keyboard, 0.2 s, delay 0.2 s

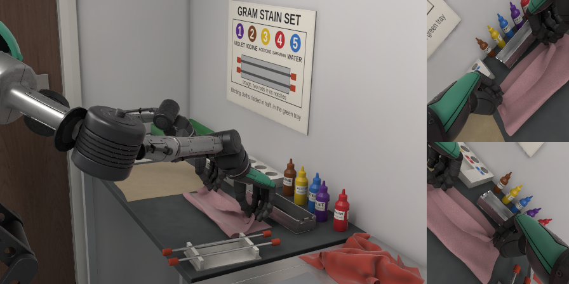R 91 541 1153, 0 100 1, 75 -1 66, 0, tips 17 48 120, 20 60 126, 4 54 124, -12 51 122, -27 53 109. L -1 543 1316, 1 100 1, -97 1 -23, 0, tips 16 -49 121, 22 -58 126, 4 -55 124, -12 -51 122, -28 -54 109. Base. Camera 1422, 0 31 95, 100 -1 0

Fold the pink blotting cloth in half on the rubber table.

R> d1 w1 thumb -3 -25 12 index 1 15 6 middle 0 8 3 ring 0 6 0 little -1 6 0 L> d1 thumb -3 25 11 index 1 -14 6 middle 0 -7 3 ring 0 -6 0 little 0 -6 0
